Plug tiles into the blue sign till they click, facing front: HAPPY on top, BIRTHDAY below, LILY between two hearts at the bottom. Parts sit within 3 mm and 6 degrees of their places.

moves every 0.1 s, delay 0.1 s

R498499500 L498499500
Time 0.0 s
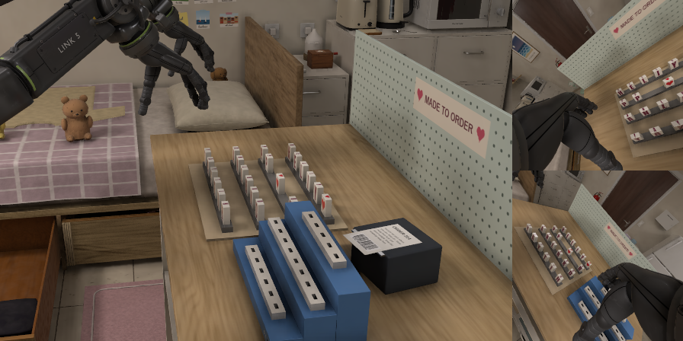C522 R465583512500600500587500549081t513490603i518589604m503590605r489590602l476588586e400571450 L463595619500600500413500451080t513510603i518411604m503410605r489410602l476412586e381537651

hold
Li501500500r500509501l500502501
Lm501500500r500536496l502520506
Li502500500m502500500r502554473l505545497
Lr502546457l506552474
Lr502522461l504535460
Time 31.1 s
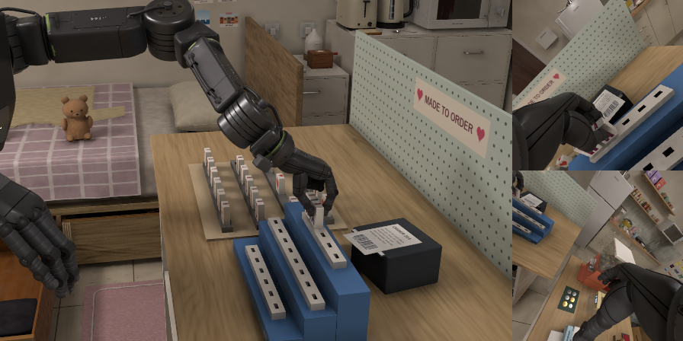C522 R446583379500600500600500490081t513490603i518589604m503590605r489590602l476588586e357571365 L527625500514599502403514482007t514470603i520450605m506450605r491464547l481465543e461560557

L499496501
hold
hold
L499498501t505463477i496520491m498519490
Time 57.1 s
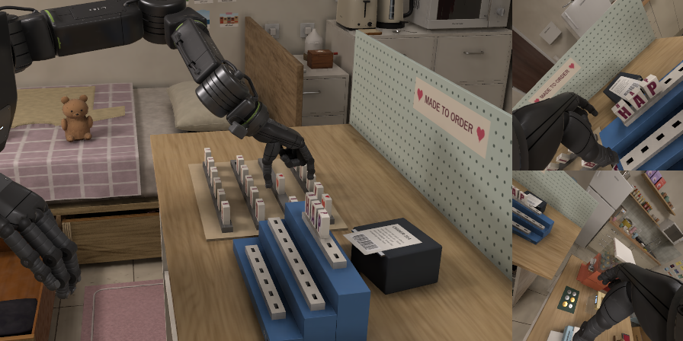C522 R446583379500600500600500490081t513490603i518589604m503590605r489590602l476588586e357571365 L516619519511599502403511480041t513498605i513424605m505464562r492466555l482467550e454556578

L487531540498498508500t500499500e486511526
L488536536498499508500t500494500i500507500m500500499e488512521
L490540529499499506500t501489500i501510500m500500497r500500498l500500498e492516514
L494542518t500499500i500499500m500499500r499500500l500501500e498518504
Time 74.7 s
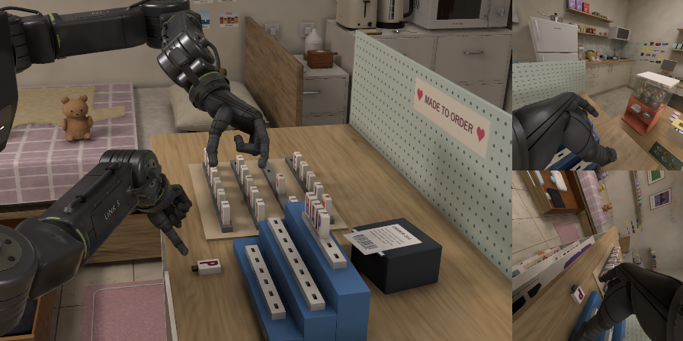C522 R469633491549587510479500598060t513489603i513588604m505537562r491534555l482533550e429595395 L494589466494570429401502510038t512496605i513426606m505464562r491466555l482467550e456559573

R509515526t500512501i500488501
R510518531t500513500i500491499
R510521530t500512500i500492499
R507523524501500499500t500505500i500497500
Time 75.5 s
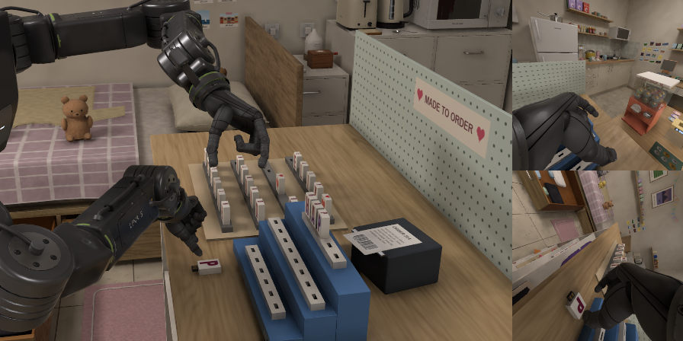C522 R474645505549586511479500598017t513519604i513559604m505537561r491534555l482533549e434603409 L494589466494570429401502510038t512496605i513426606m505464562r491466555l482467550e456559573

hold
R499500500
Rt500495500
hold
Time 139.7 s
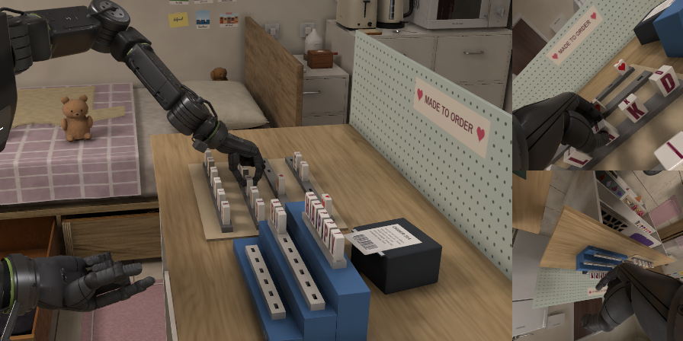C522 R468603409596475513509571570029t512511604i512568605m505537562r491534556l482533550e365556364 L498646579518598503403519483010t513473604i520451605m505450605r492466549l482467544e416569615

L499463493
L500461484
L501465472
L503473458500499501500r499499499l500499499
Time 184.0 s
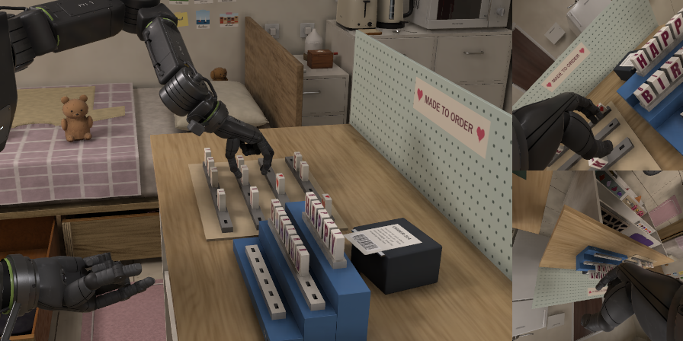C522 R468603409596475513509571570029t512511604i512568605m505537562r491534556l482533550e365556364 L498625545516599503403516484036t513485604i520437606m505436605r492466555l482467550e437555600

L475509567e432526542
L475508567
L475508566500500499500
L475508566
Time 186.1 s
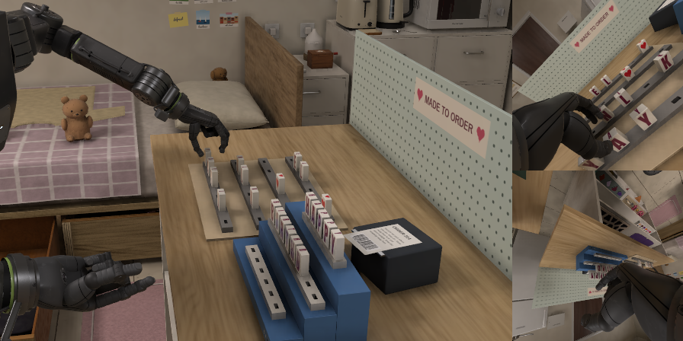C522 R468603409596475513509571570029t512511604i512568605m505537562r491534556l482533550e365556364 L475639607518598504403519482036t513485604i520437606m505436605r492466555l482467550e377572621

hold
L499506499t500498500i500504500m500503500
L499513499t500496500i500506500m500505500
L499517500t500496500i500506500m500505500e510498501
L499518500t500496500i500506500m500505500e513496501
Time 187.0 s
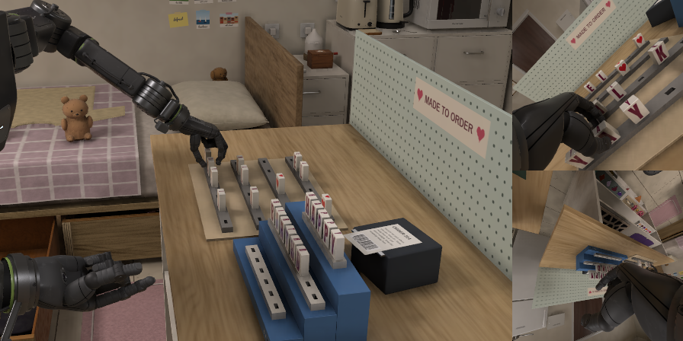C522 R468603409596475513509571570029t512511604i512568605m505537562r491534556l482533550e365556364 L475646606518598504403519482021t513479604i520447606m505445605r492466555l482467550e382570621

Lt500496500i500506500m500505500
Lt500496500i500507500m500505500
Lt499500500i499502499m500505500
Lt500501500m500506500
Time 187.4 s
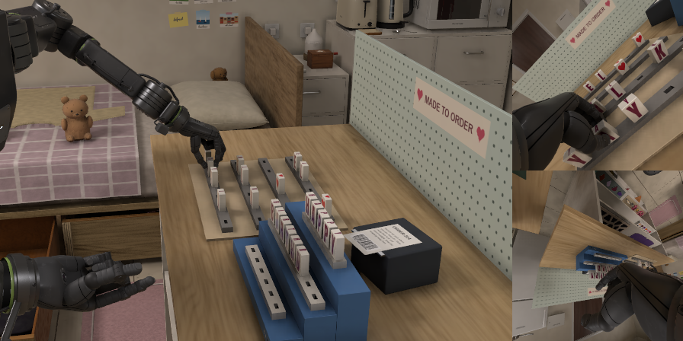C522 R468603409596475513509571570029t512511604i512568605m505537562r491534556l482533550e365556364 L475646606518598504403519482012t513476605i521452607m505450606r492466555l482467550e382570621

Lt500495499i499506498m500501499
Lt501488497i499507498m500501498r500500498l500500498
Lt502483495i499508498m500503497
Lt501485496r500500497
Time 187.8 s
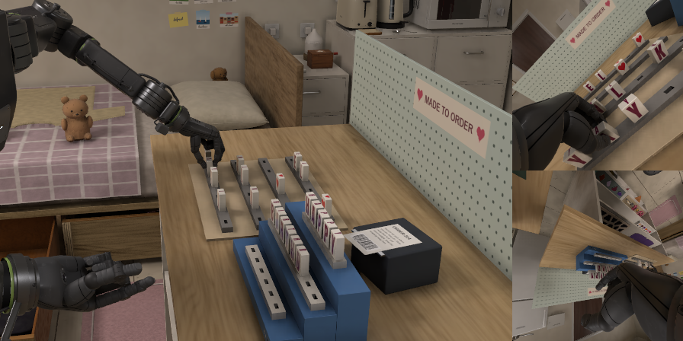C522 R468603409596475513509571570029t512511604i512568605m505537562r491534556l482533550e365556364 L475646606518598504403519482011t512476605i521454606m505452605r492466555l482467550e382570621

L499500501i498508497m499505498l500500498
Lt501487496r500500498
Lr500500498l501500498
hold
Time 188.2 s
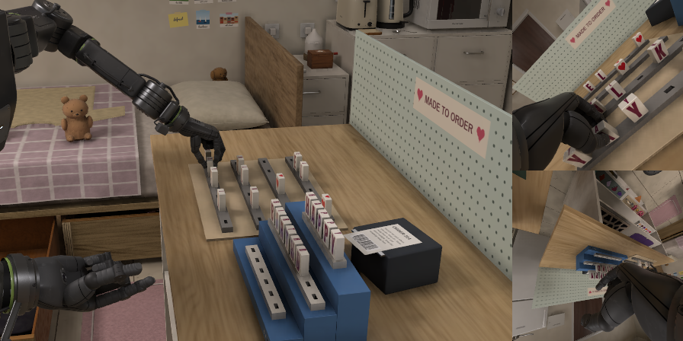C522 R468603409596475513509571570029t512511604i512568605m505537562r491534556l482533550e365556364 L475646607518598504403519482009t512475604i521454606m505452605r492466552l482467547e382570621

Lt502487496r500500498l500500498
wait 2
L499490500r500499498l500499498
L499480500
L500468497
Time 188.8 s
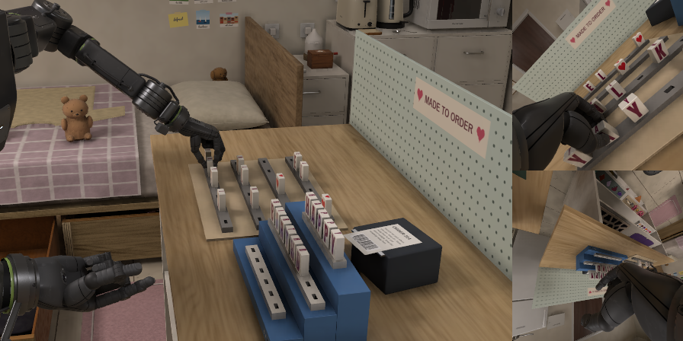C522 R468603409596475513509571570029t512511604i512568605m505537562r491534556l482533550e365556364 L475646607518598504403519482009t513475604i521454606m505452605r492466549l482467545e382570621

L501461491
L504461480r499499499l500499499
L507468468
L512479453
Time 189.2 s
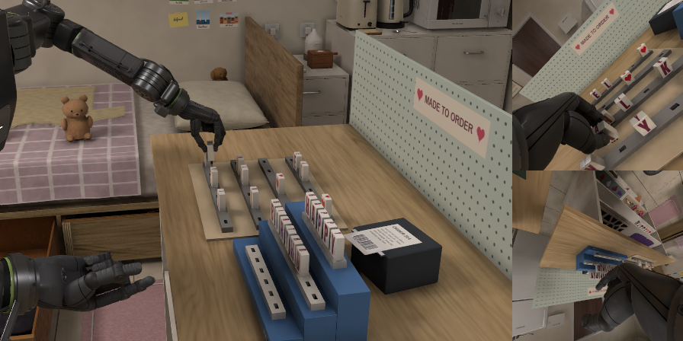C522 R468603409596475513509571570029t512511604i512568605m505537562r491534556l482533550e365556364 L475634604518598504403519482009t512475604i521454606m505452605r492465548l482466543e378568621

L516488442499500500500
L517494435
L517496433499500501500
L517496433
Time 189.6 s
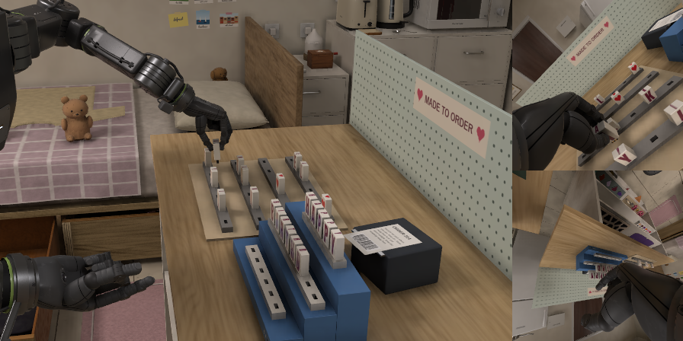C522 R468603409596475513509571570029t512511604i512568605m505537562r491534556l482533550e365556364 L481629586518598504403519482009t512475604i521454606m505452605r491464547l482465543e390568621

L517496433
L517497432500500501500e572497476
L517497432e572494469
L517496433
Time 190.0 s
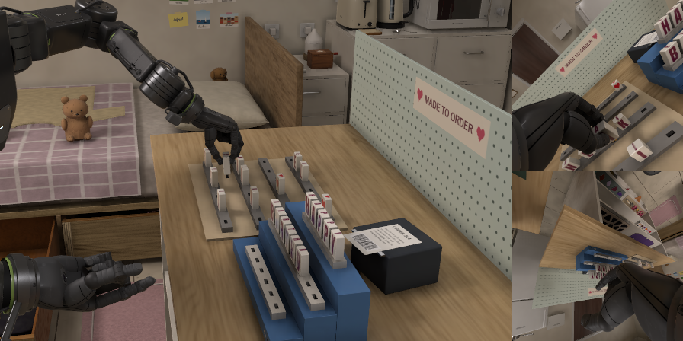C522 R468603409596475513509571570029t512511604i512568605m505537562r491534556l482533550e365556364 L487628563517599503403517482009t512475604i521454606m505452605r491464547l482465543e413568616

L517496433
L517496433499500500500e561496451
L516497432499499501500e558489443
L517496432e554480436
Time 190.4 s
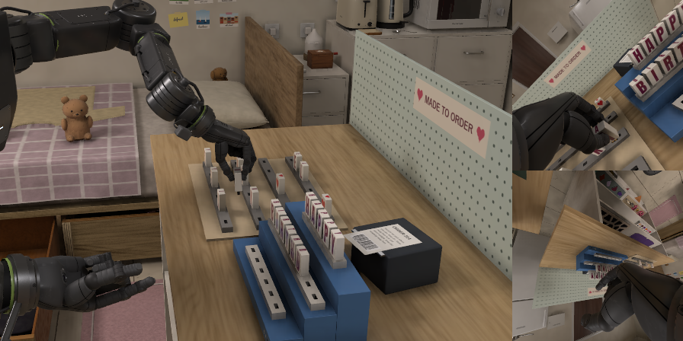C522 R468603409596475513509571570029t512511604i512568605m505537562r491534556l482533550e365556364 L493627540516599503403517482009t512475604i521454606m505452605r491464547l482465543e436566602

L517496433e548471429
L517496433e539472430
L517495434500500500500e531483431
L517496434e524495435
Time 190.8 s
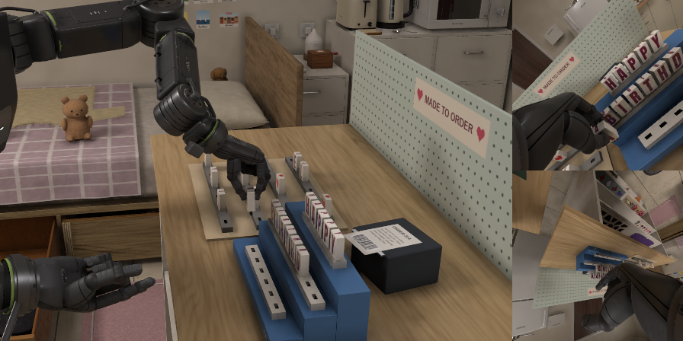C522 R468603408596475513509571570029t512511604i512568605m505537562r491534556l482533550e365556364 L500626517515599503403516481009t512475604i521454606m505452605r491464547l482465543e453558580

L517496434499500501500e519504435
L517496434e514507436
L516497434e509508437
L517497435
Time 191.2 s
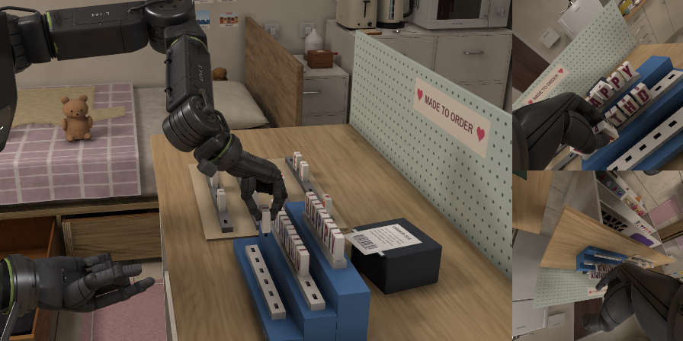C522 R468603408596475513509571570029t512511604i512568605m505537562r491534556l482533550e365556364 L506625494514599503403514480009t512475604i521454606m505452605r491464547l482465543e461557557

L519499439499500501500
L523501449
L525504462
L525506479
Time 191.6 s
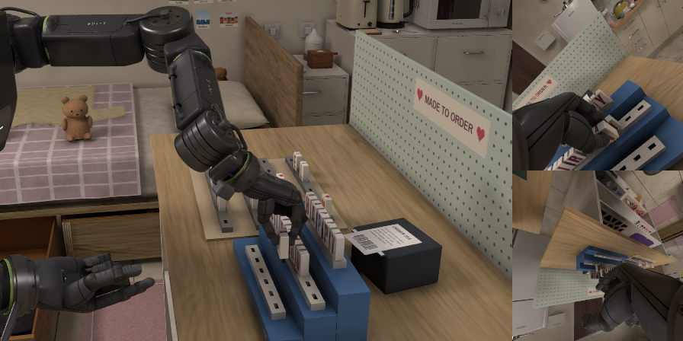C522 R468603408596475513509571570029t512511604i512568605m505537562r491534556l482533550e365556364 L513625472512599503403513480009t512475604i521454606m505452605r491464547l482465543e462561536

L521507492
L514505500
hold
hold
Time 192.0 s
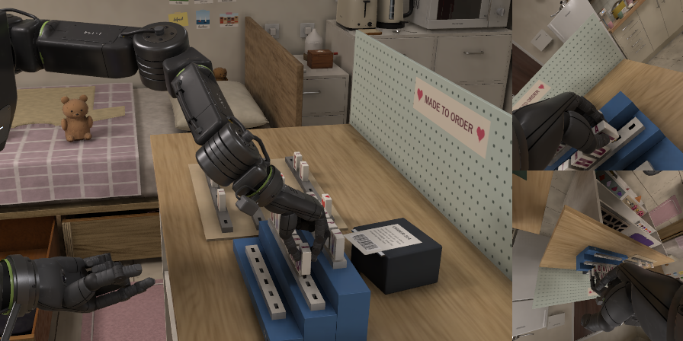C522 R468603408596475513509571570029t512511604i512568605m505537562r491534556l482533550e365556364 L521627466512599503403513480009t512475604i521454606m505452605r491464547l482465543e460566527

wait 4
L499499502
hold
L499499502
hold
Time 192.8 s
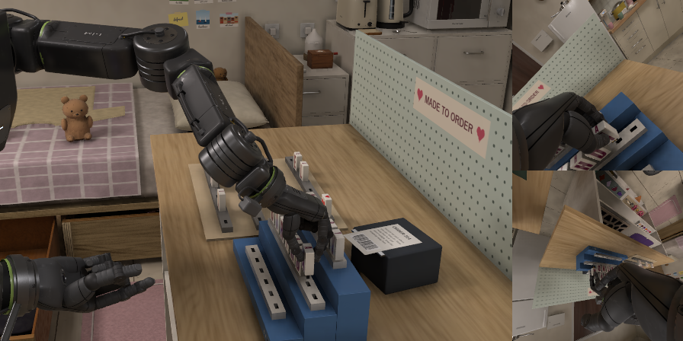C522 R468603408596475513509571570029t512511604i512568605m505537562r491534556l482533550e365556364 L522627467513599503403513480009t512475604i521454606m505452605r491464547l482465543e460566528

hold
L500501501500496500500e498509495
L501504500499492500500e497516490
L501506500499492500500e497519489
L500506501e498515493
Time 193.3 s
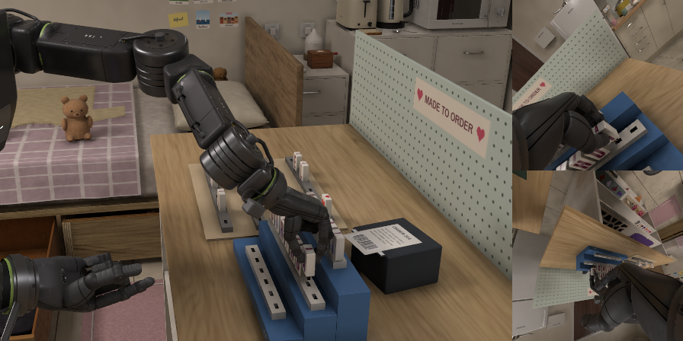C522 R468603408596475513509571570029t512511604i512568605m505537562r491534556l482533550e365556364 L522628466513599503404513475009t512475604i521454606m505452605r491464547l482465543e460568527

L500504502e499512496
L499504502e499510498
L499503502
L499504501
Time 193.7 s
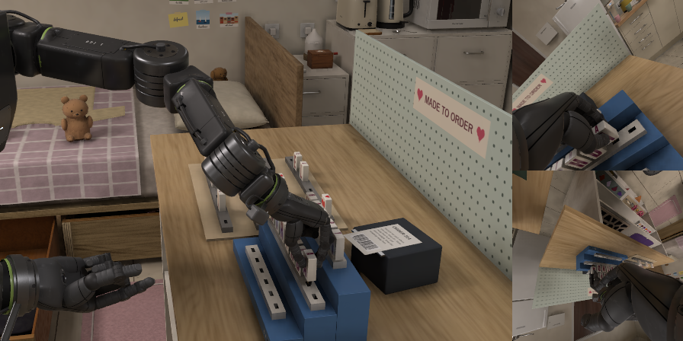C522 R468603408596475513509571570029t512511604i512568605m505537562r491534556l482533550e365556364 L522630466512599503405513472009t512475604i521454606m505452605r491464547l482465543e460573525

L499504501
L499503501t503487496i497509497r500499499
L499502501
hold
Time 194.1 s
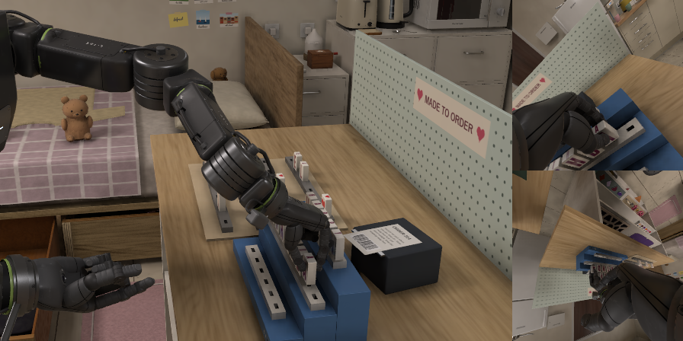C522 R468603408596475513509571570029t512511604i512568605m505537562r491534556l482533550e365556364 L522631466513599503405513472009t513475604i521454606m505452605r491464547l482465542e459574525

hold
hold
L498502502t503481494i498511496m500507497r500500501l500500501
L498506502t505467484i495519491m499514492r500501502e499509498
L499510502t508454468i493527484m499522485e498513497
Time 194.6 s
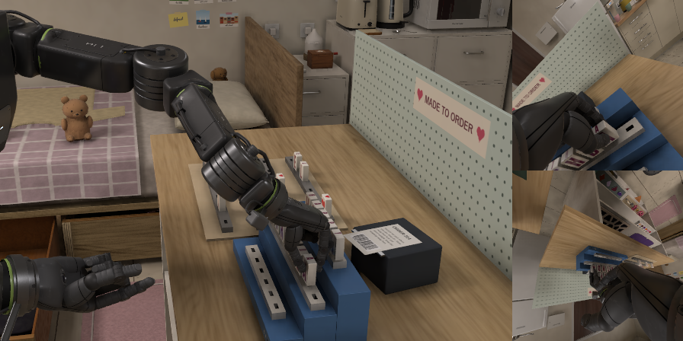C522 R468603408596475513509571570029t512511604i512568605m505537562r491534556l482533550e365556364 L522632466513599503405513472009t513475604i520454606m505452605r491464547l482465542e459574525

L499513501t509453465i491528483m498523484r500501500e497516495
L499515501t509453465i491528483r500499499
L500518502t510454466i491529483m498524484
L500518502t509455467
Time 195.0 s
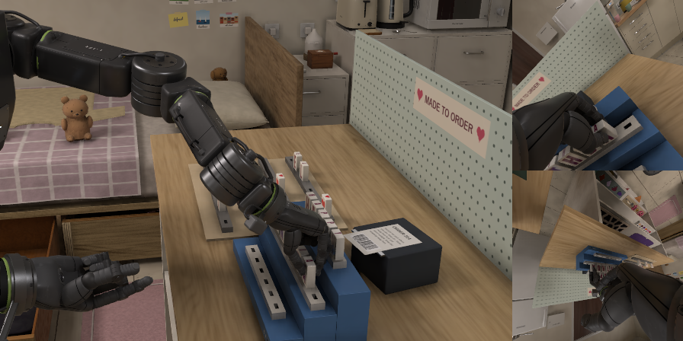C522 R467602408596475513509571570029t512511604i512568605m505537562r491534556l482533550e365556364 L522633466513599503405514472007t512473604i521454606m505452605r491465548l481465543e459578525

L501516502
L501510502
L501503502
L501499502
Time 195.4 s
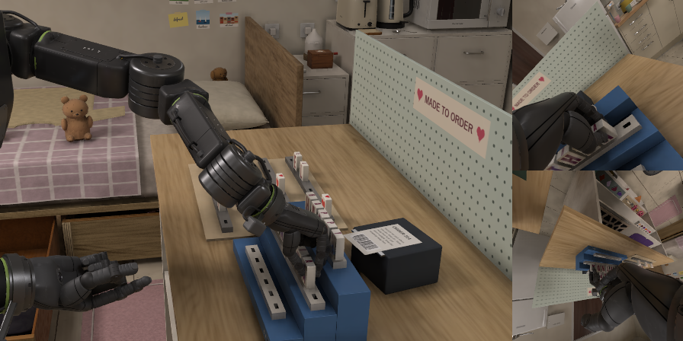C522 R467602408596475513509571570029t512511604i512568605m505537562r491534556l482533550e365556364 L522634466514599502405514472007t512472603i521454607m505452605r491464547l481465543e458578525

L501496502
L500496502
hold
hold
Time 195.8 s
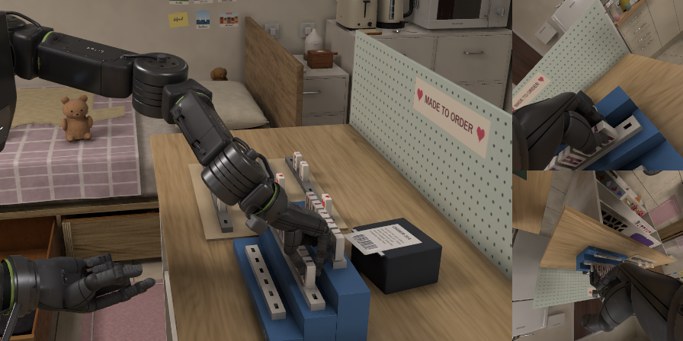C522 R468603408596475513509571570029t512511604i512568605m505537562r491534556l482533550e365556364 L522633466512599503405513472007t511473604i521455606m505453605r491464547l481465543e459578525

L499498502t507461478i493522489m499518489
Lt502485495i498508497m500507497
L500499502t500501500i500499500m500499500
Lt500501500i499499500
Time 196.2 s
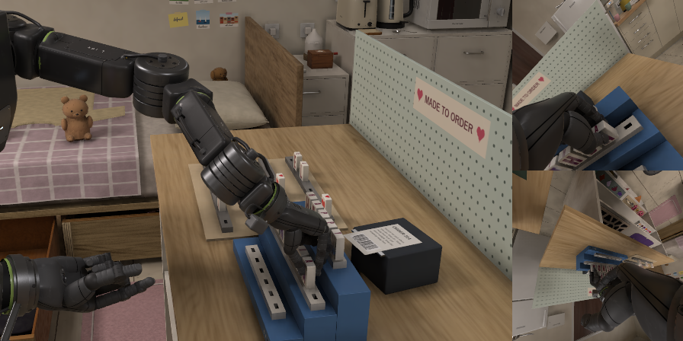C522 R468603408596475513509571570029t512511604i512568605m505537562r491534556l482533550e365556364 L522633466512599503405513472008t512474604i521454607m505452605r491464547l481465543e459578526

Lt500501500i499498500m499498500
Lt500501499i499498500m500498500
Lt500503499i500493499m500494500r500501501l500500501
Lt500506500i500488499m500491500
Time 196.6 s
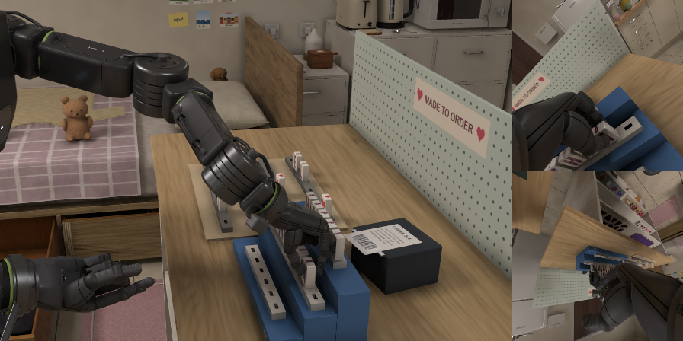C522 R468603408596475513509571570029t512511604i512568605m505537562r491534556l482533550e365556364 L522633466513599503405513472014t512478604i520452606m505450605r491464547l481465543e459578526

Lt501504500i500490499m500493500r500502503l501502503
Lt501501501i500494500r500502504l500501503
L499493502t501502501i500495500m501490501r500501505l501502505
L497484502t500503501i500494500m501486501r500500504
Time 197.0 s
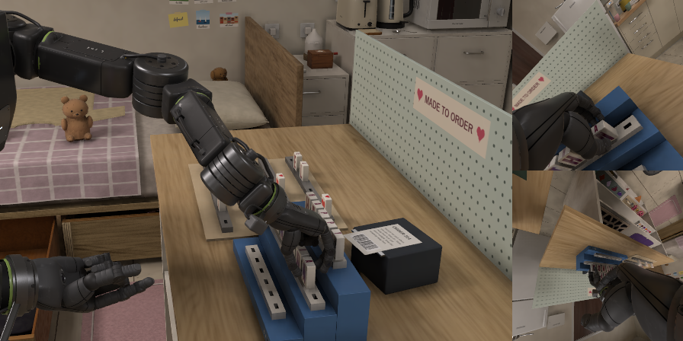C522 R468603408596475513509571570029t512511604i512568605m505537562r491534556l482533550e365556364 L522633466513599503405513472025t512482604i520442606m505446605r492466551l481466546e459578525

L494476508t500503500m501485500r500500503e506482509
L490475518m501486500e508475521
L487480532m500490499r500500501l500500501e509469535
Re501502500 L482488548500501500500m500499500r500500501e508465548
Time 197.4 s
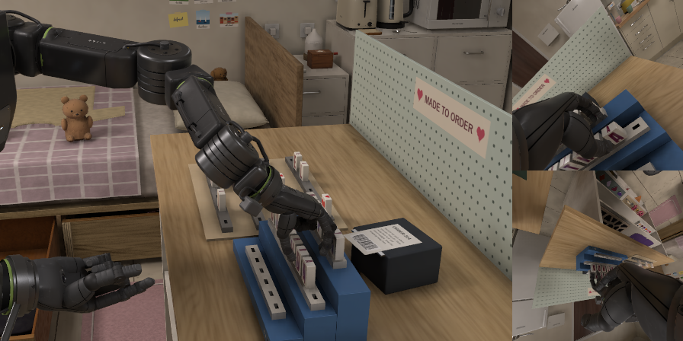C522 R468603408596475513509571570029t512511604i512568605m505537562r491534556l482533550e365556364 L520626469513599503405513472038t512484605i520436605m506431605r492466555l482467549e460573529

L478495559501501500500m499505500e504460554
L476499566501501500500m500507501e499456554
L475501568e493453551
L476502569501501501500e489459550
